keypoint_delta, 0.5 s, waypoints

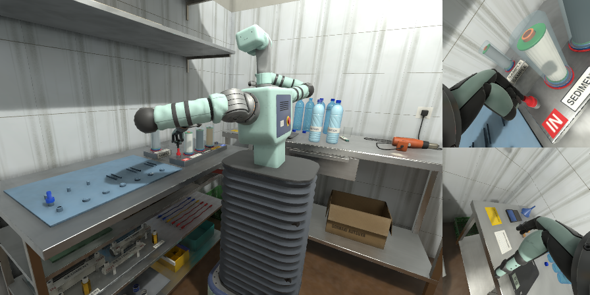R 246 80 1521, 0 100 1, 2 -1 100, 81, tips 13 -10 103, 18 89 104, 3 90 105. L -222 297 1091, 0 100 1, 74 1 -67, 0, tips 17 -37 67, 15 -40 104, 5 -37 63. Base. Camera 393, 1 26 97, 100 -3 0

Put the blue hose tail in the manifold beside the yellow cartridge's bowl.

R500499500499500500499501500 L500492499504500495496500501t501499501i499498501m500500500 B500500500
